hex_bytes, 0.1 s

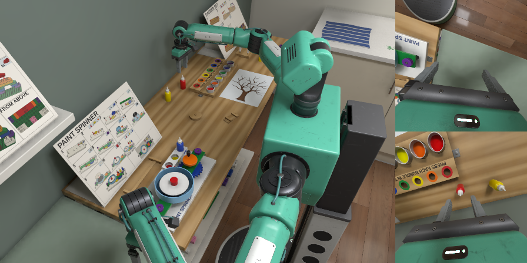R -84 921 1469, -1 100 -1, -53 -1 -85, 47. L -156 913 486, 0 100 0, -31 0 -95, 110. Base. Camera 1050, 0 68 73, 100 0 0

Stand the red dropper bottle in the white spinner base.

7F97F781B800800800924800800800800800800000800800800
